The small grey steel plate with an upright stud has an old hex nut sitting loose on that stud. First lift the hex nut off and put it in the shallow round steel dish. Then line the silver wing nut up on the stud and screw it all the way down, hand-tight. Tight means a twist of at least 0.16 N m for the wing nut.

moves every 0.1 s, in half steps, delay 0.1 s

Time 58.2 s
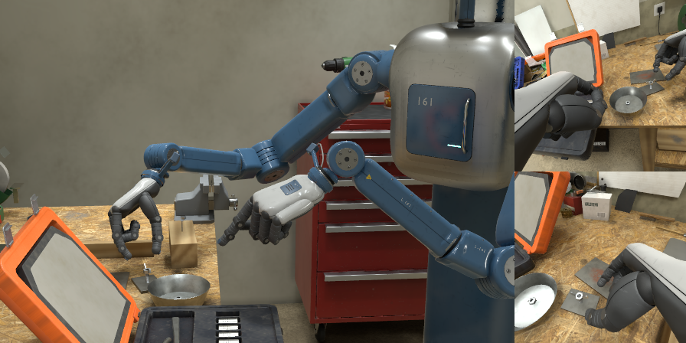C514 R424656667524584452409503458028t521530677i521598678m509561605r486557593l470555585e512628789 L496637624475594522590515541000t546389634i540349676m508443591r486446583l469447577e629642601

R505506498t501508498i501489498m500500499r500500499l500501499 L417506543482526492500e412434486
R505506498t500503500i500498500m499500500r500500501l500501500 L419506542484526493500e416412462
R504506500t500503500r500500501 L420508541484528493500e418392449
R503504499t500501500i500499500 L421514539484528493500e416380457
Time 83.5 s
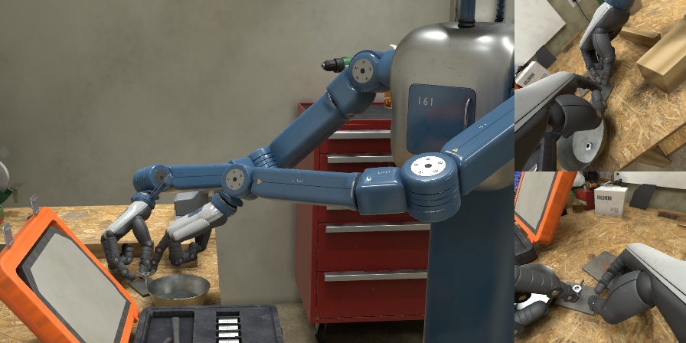C514 R422669659529583453414501448000t527551674i524580674m509562604r486557592l470556583e510631780 L459666647496600500600504495000t546389634i543342671m508443591r486446583l469447577e590596593

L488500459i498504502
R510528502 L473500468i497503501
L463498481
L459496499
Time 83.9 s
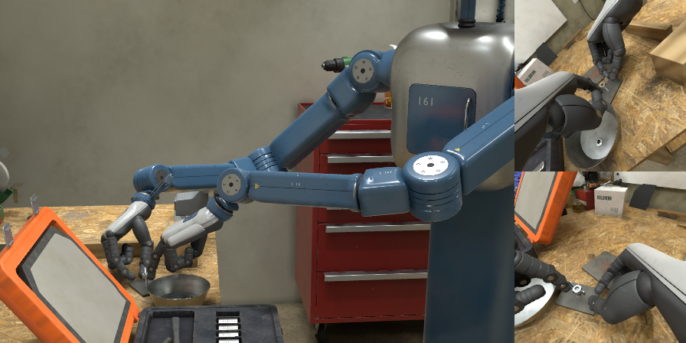C514 R422669659529583453414501449000t527551674i524580674m509562604r486557592l470556583e510631780 L454666640497600501600503494000t546389634i541348674m508443591r486446583l469447577e588595595

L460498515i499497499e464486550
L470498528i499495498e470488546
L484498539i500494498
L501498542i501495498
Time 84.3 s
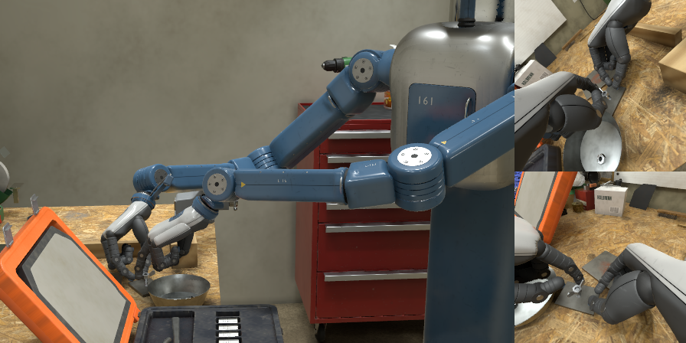C514 R422669659529583453414501448000t527551674i524580674m509562604r486557592l470556583e510631780 L447666645497600501600503495000t546389634i538346673m508443591r486446583l469447577e583592603

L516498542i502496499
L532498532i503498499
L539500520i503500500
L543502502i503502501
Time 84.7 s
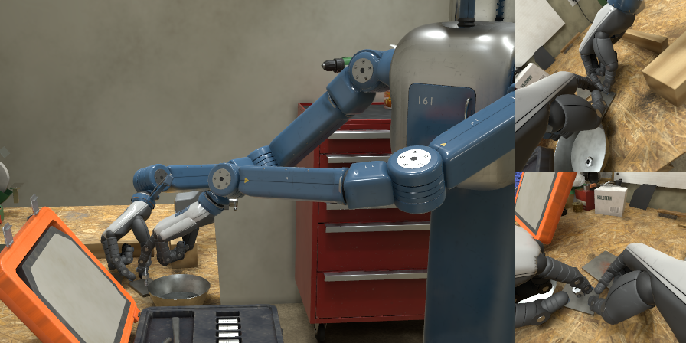C514 R422669659529583453414501448000t527551674i524580674m509562604r486557592l470556583e510631780 L452666651496600500600504495000t546389634i541340671m508443591r486446583l469447577e585595601

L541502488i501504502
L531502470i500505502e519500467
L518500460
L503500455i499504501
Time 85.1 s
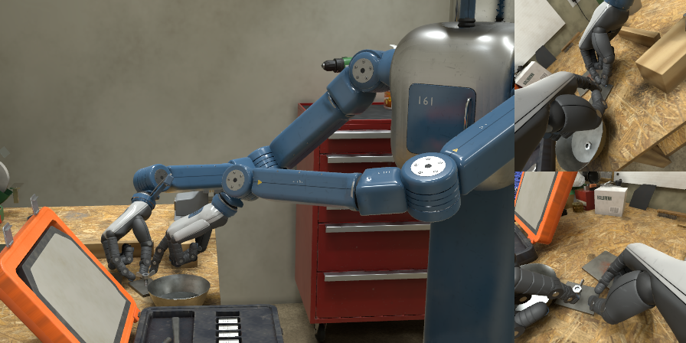C514 R422669659529583453414501448000t527551674i524580674m509562604r486557592l470556583e510631780 L458666648496600500600504495000t546389634i543342672m508443591r486446583l469447577e589596595

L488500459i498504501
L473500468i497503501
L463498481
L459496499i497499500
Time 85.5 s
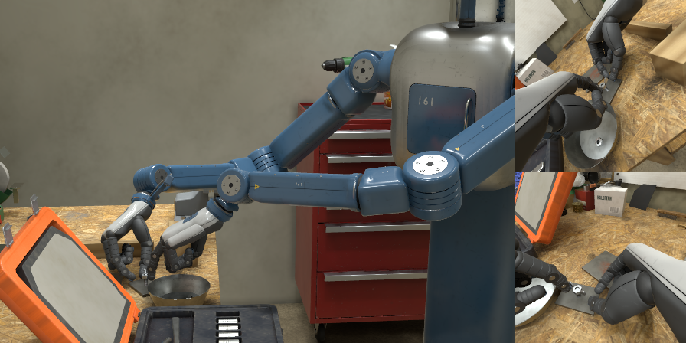C514 R422669659529583453414501448000t527551674i524580674m509562604r486557592l470556583e510631780 L454666640497600501600503494000t546389634i541348674m508443591r486446583l469447577e588594595

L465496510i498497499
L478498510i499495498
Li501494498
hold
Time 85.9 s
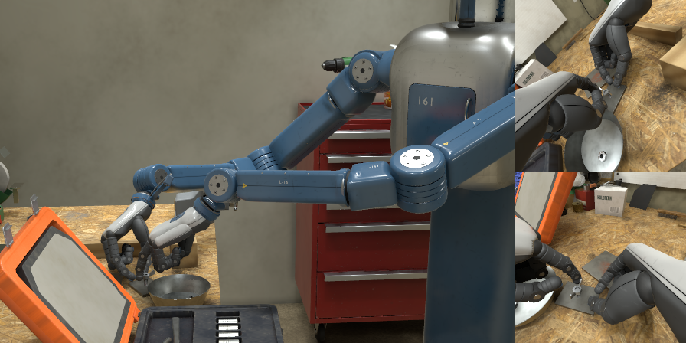C514 R422669659529583453414501448000t527551675i524580674m509562604r486557592l470556583e510631780 L449666641497600500600503495000t546389634i539346673m508443591r486446583l469447577e584593601

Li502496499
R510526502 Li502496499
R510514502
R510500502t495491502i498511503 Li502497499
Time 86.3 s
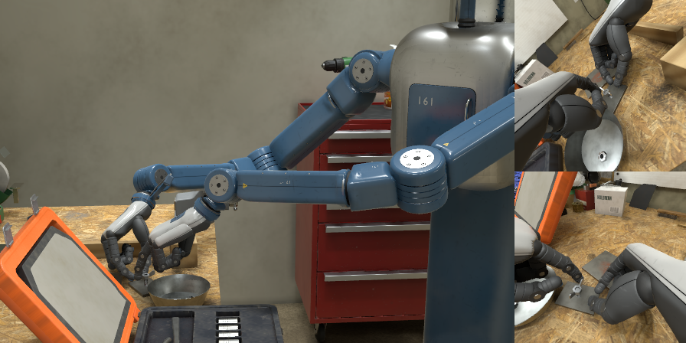C514 R423669660529584454414501448001t526550675i523581675m509562604r486557592l470556583e510631781 L449666641497600500600503495000t546389634i540343672m508443591r486446583l469447577e584593600

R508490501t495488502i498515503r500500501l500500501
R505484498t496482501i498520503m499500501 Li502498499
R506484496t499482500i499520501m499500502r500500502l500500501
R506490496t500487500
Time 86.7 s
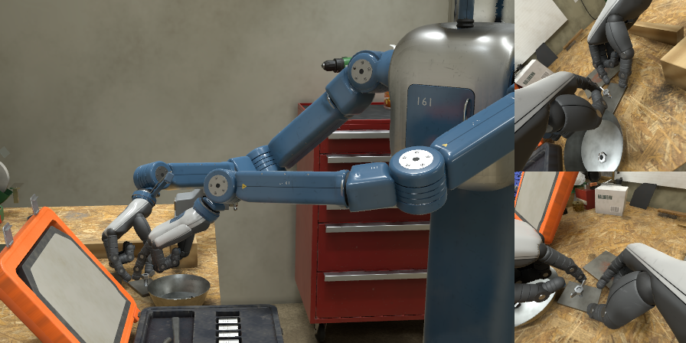C514 R423667659530584454414502448030t521531677i521603678m509562605r486557593l470556584e510630781 L448667641497600500600503495000t546389634i541342672m508443591r486446583l469447577e585593600

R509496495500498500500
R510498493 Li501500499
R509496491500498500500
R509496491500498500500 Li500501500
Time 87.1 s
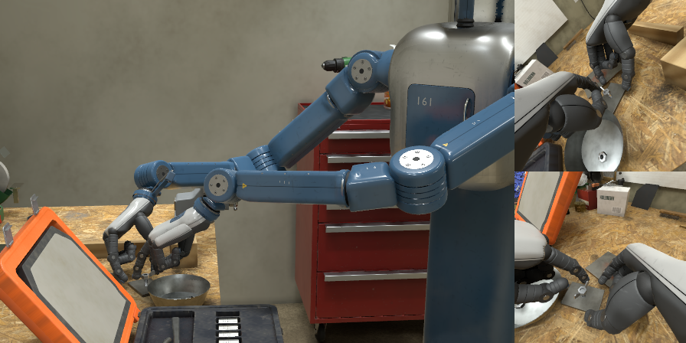C514 R425667658530584455415502447040t521524677i521608678m508562606r486557594l470556584e509630781 L448666641497600500600503495000t546389634i542342671m508443591r486446583l469447577e585593600

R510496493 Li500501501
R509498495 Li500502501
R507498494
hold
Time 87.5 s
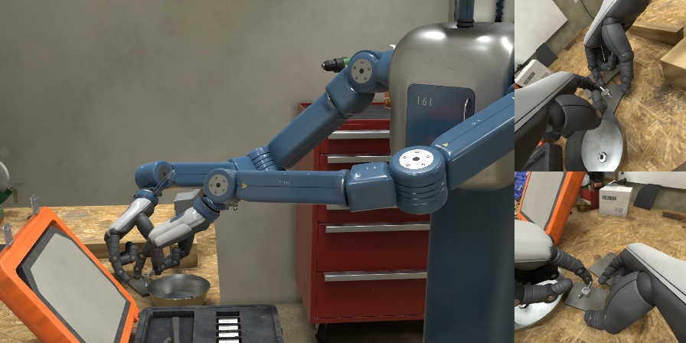C514 R426667657531584455415502447040t521524677i521608678m508562606r486557594l470556584e509631780 L448666641497600500600503495000t546389634i541344672m508443591r486446583l469447577e585593600

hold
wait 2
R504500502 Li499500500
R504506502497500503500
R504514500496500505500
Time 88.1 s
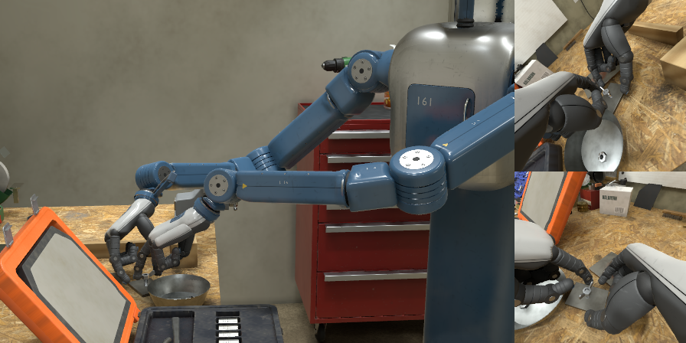C514 R426667656530584455415502447040t521524677i521608678m508562606r486557594l470556584e510631780 L448666641497600500600503495000t546389634i541344672m508443591r486446583l469447577e585593600

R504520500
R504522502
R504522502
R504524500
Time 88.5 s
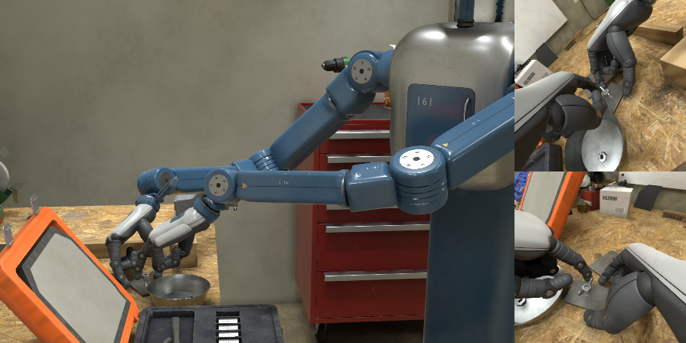C514 R426671657529583453415500447040t523524677i522608678m508562606r486557594l470556584e512633780 L449666641497600500600503495000t546389634i540344672m508443591r486446583l469447577e585593600

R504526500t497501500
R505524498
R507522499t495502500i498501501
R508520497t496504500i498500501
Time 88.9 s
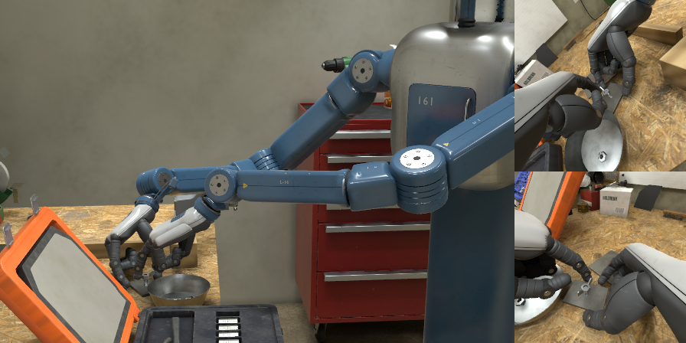C514 R426671657529583453416500446040t524523677i523607678m508562606r486557594l470556584e511632780 L449666642497600500600503495000t546389634i540344672m508443591r486446583l469447577e584593600

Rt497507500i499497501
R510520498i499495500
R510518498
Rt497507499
